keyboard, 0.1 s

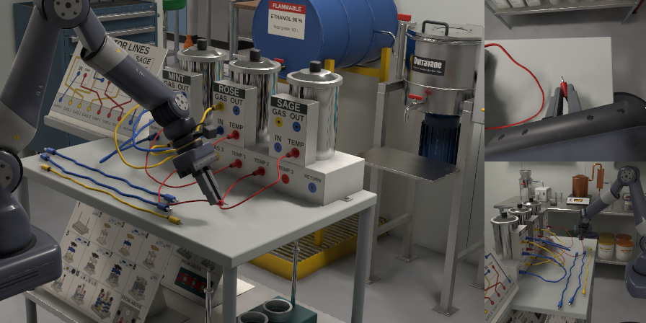R -46 646 1652, 47 85 -26, -43 -3 -90, 11. Base. Camera 703, 1 32 95, 100 -2 0

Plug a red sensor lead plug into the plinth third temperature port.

> d4 r6 w5 k1 q4 x11
